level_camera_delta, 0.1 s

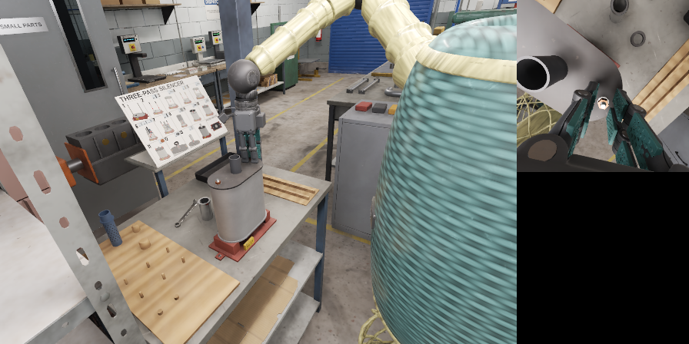R -48 367 761, 0 100 0, 26 0 97, 24. Base. Camera 627, -4 49 87, 100 7 0

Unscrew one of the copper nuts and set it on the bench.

R500500500500552500500 B500500500
